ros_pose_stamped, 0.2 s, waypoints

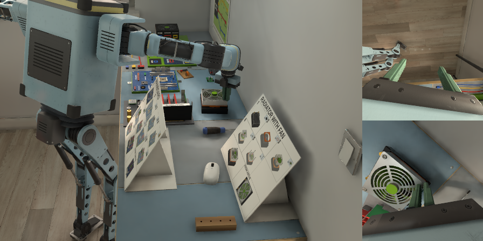R 467 -475 76, 2 0 -100, 1 -100 0, 8. L 240 420 263, 0 1 -100, 91 41 1, 82. Base. Camera -1086 -1296 1021, 70 49 -53, 58 -81 2
right_pose: {position: {x: 0.4667, y: -0.4751, z: 0.0765}, orientation: {x: 1.000, y: 0.006, z: 0.008, w: 0.001}}
right_gripper: {position: 0.0076}
left_pose: {position: {x: 0.2396, y: 0.4203, z: 0.2625}, orientation: {x: -0.545, y: -0.839, z: -0.007, w: 0.002}}
left_gripper: {position: 0.0822}
base: {forward: 0.0000, left: 0.0000, turn_left: 0.000}

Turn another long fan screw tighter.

right_pose: {position: {x: 0.4629, y: -0.4773, z: 0.0605}, orientation: {x: 0.981, y: -0.193, z: 0.003, w: -0.001}}
right_gripper: {position: 0.0000}
left_pose: {position: {x: 0.2409, y: 0.4198, z: 0.2636}, orientation: {x: -0.545, y: -0.839, z: -0.007, w: 0.002}}
left_gripper: {position: 0.0832}
base: {forward: 0.0001, left: 0.0003, turn_left: 0.001}
